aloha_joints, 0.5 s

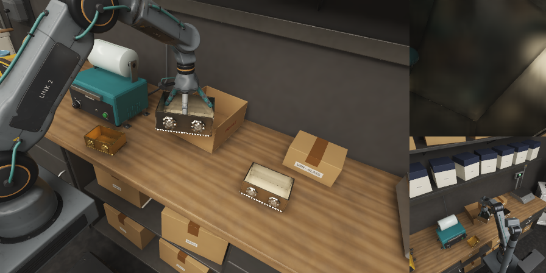R joints 12 35 84 -24 69 -55, 605 -139 1082, 3 -9 -100, 90 44 -1, 142, tips 0 -77 147, 85 39 142, -84 38 143. Torso joints 588. Camera -55 -531 1557, 72 33 -61, 49 -87 10
[0.215, 0.616, 1.457, -0.424, 1.201, -0.952, 1.00, 0.000, -0.077, 0.147, 0.085, 0.039, 0.142, -0.084, 0.038, 0.143, 0.588]

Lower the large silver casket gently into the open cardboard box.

[0.167, 0.751, 1.172, -0.437, 1.313, -1.380, 1.00, 0.000, -0.122, 0.115, 0.084, 0.074, 0.118, -0.083, 0.073, 0.119, 0.588]
